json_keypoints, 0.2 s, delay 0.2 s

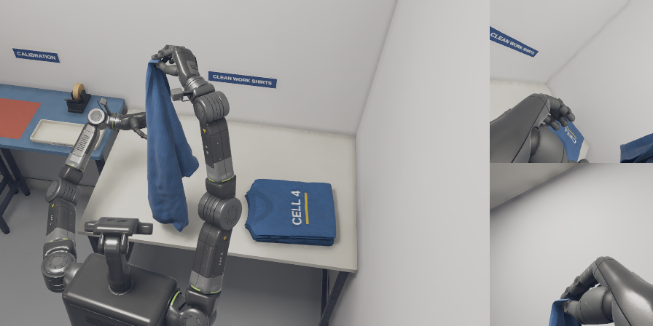R 470 37 1636, 24 91 -34, 68 10 73, 0, tips 14 41 125, 22 51 126, 5 52 126, -13 47 122, -28 49 110. L 618 165 1173, -42 -90 -9, -91 42 0, 58, tips 15 -10 124, 21 -83 125, 4 -83 125, -12 -84 122, -27 -86 109. Base. Camera -467 -479 2444, 63 17 -76, 31 -95 4
{"right": {"points": [441.4, -72.1, 1677.6, 463.2, 35.9, 1629.0, 476.7, 37.9, 1643.6], "thumb": [14.1, 40.8, 125.1], "index": [21.6, 50.6, 125.8], "middle": [4.9, 51.5, 125.8], "ring": [-12.6, 46.9, 121.8], "little": [-28.1, 48.8, 109.5]}, "left": {"points": [668.1, 273.8, 1183.6, 582.5, 181.7, 1172.9, 653.7, 148.8, 1173.1], "thumb": [15.4, -9.9, 124.1], "index": [21.0, -83.4, 125.2], "middle": [4.3, -83.4, 125.2], "ring": [-12.2, -84.3, 121.9], "little": [-27.3, -85.6, 109.1]}, "base": [0.0, 0.0, 0.000]}

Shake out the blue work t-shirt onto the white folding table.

{"right": {"points": [440.5, -72.3, 1678.0, 462.3, 35.7, 1629.5, 475.9, 37.7, 1644.1], "thumb": [19.3, 74.6, 108.5], "index": [18.8, 30.9, 116.8], "middle": [5.0, 42.0, 121.0], "ring": [-12.6, 46.8, 121.8], "little": [-27.9, 49.6, 109.5]}, "left": {"points": [638.6, 240.2, 1196.3, 564.5, 141.8, 1188.9, 617.7, 118.8, 1189.0], "thumb": [15.5, -21.4, 123.7], "index": [21.0, -75.5, 125.2], "middle": [4.3, -78.0, 125.3], "ring": [-12.2, -78.5, 121.9], "little": [-27.3, -80.7, 109.1]}}
